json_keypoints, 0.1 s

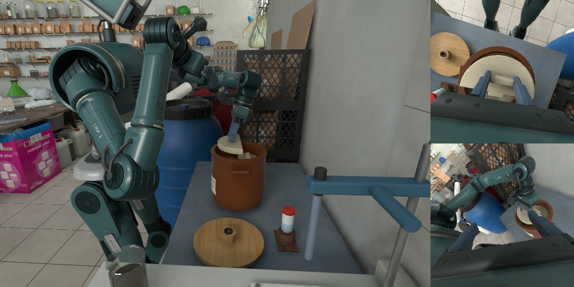R 322 -125 490, 25 85 -46, 84 -43 -33, 110. L 426 4 262, -31 0 -95, 0 100 0, 48. Base. Camera 394 -862 542, -3 94 -33, 100 3 -1
{"right": {"points": [291.4, -227.8, 544.9, 266.8, -97.8, 511.6, 376.4, -153.1, 468.7]}, "left": {"points": [462.9, 4.3, 376.6, 425.8, 38.1, 262.4, 426.1, -29.7, 262.4]}, "base": [0.0, 0.0, 0.000]}

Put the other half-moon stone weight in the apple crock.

{"right": {"points": [291.0, -227.7, 545.0, 266.5, -97.7, 511.6, 376.1, -153.0, 468.8]}, "left": {"points": [458.8, 4.0, 365.5, 421.6, 32.7, 251.4, 421.9, -25.0, 251.4]}, "base": [-0.2, -0.1, 0.000]}
